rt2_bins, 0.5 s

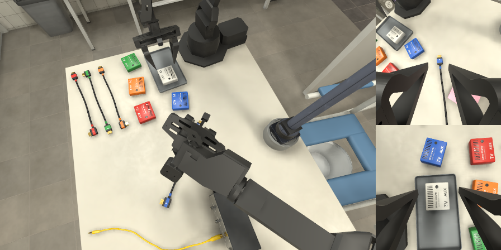R 258 -380 90, 1 44 -90, 100 -2 1, 66. L 259 -96 129, -36 -49 -79, -57 79 -23, 33. Camera 361 84 623, -15 -37 -92, -92 40 -1

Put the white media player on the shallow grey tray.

0 127 121 166 127 127 127 0 128 128 128 128 128 128 128
